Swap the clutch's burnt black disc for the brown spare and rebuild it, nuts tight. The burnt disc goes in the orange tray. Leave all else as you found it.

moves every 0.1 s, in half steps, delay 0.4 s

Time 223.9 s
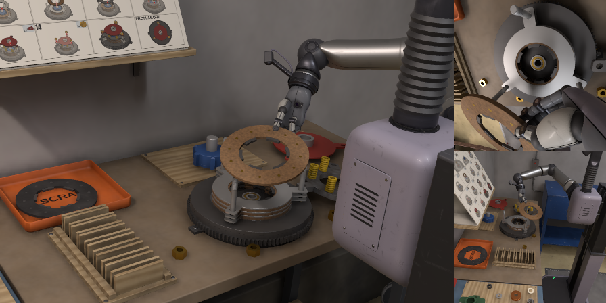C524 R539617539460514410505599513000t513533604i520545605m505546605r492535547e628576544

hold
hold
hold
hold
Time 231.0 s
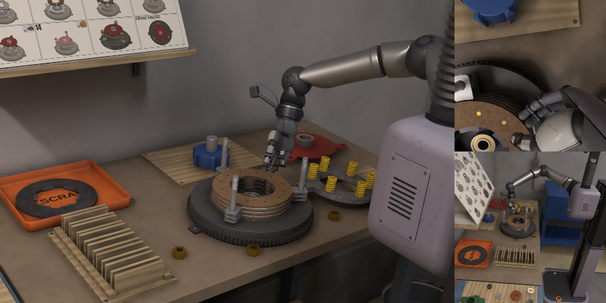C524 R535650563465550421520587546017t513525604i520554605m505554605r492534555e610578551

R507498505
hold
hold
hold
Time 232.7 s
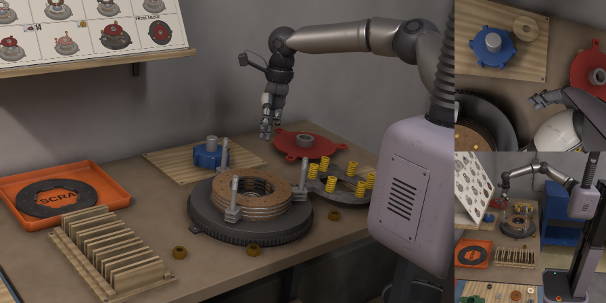C524 R531634582494581442504559581081t513490603i520588604m505589606r492534555e598569545

R427530519542454513500
R426534517541452515500
R428534518540454514500
R437530515536458513500
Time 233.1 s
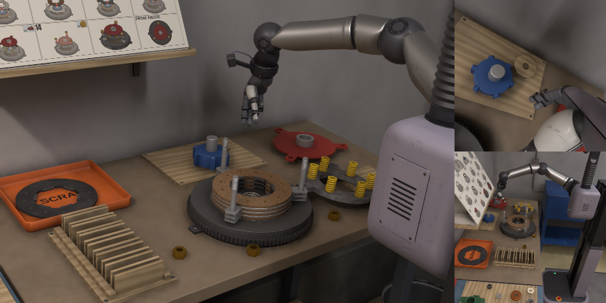C524 R520635591505594468476533591081t513489603i520590604m505589606r492534555e590570543

R450524510530466510500e464554498
R471516503e472548499
R488508497509490504500
hold
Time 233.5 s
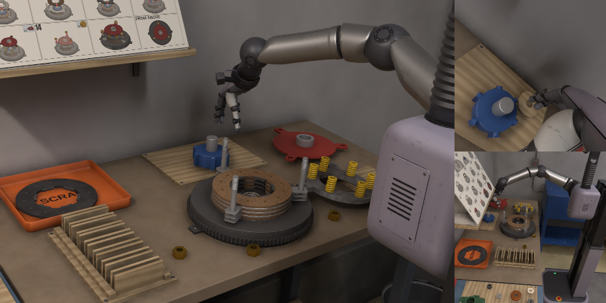C524 R507641596503600492449509585081t513489603i520590604m505589606r492534555e584574542

hold
hold
hold
hold
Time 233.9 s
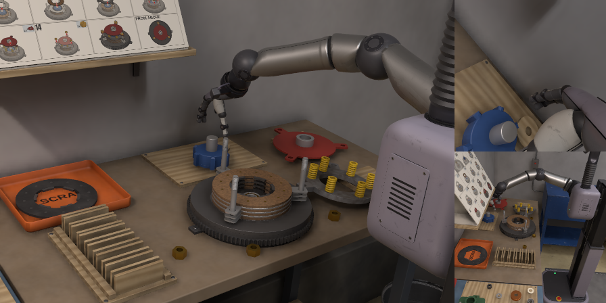C524 R503642597501600500441501581081t513489603i520590604m505589606r492534555e583577542

R502500494
hold
hold
hold
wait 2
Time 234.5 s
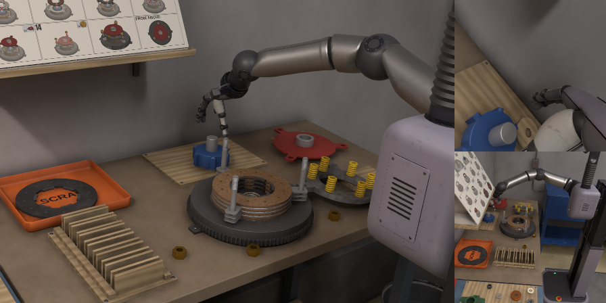C524 R503642598501600500441500581081t513489603i520590604m505589606r492534555e582578542

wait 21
R506518492
R506536492
R506554490
R506558490502502501500
R505552489
R504542491
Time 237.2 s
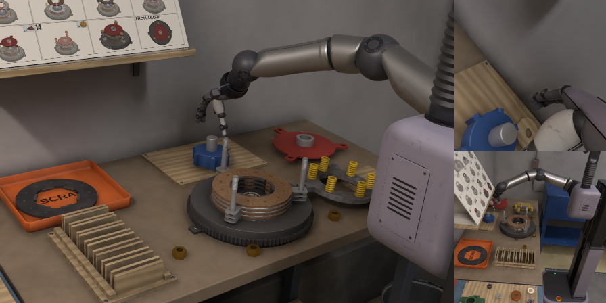C524 R503644598501600500441501581081t513489603i520590604m505589606r492534555e582579542

R504534491
R506530492500500500500
R506520492
hold
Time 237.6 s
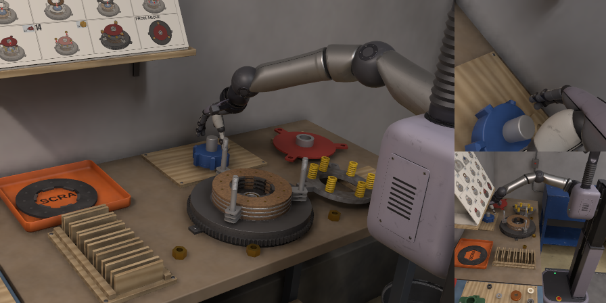C524 R503653597500600500441500581081t513489603i520590604m505589606r492534555e580582542

hold
hold
Rt500509501i499492501m500495499
hold
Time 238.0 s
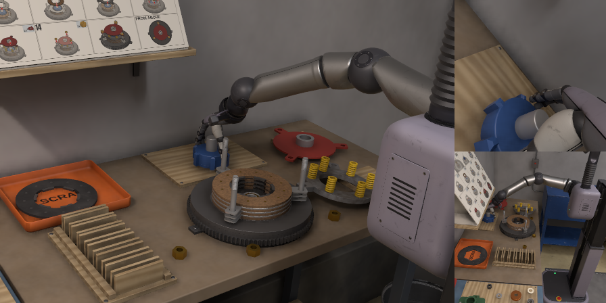C524 R503658597500600500441500581081t513489603i520590604m505589606r492534555e580585542

Rt500508501i500493501m500495500
R503498493t500501500i500499500m500494500
R503498493m500494500
Rt500510501i500495501m500496500
Rt501530500i499486501m500489500r500500498
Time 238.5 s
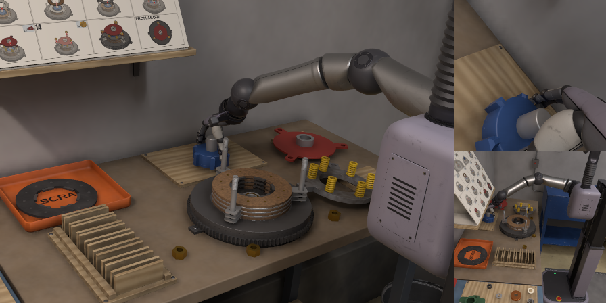C524 R503658597500600500441500581076t513496604i520583605m505584605r492534555e580585542

Rt502547494i499478501m500481499
Rt503551491i499475500m500477498r500500497
Rt503550490i498474500m500476497
Rr500500498
Rr500500498
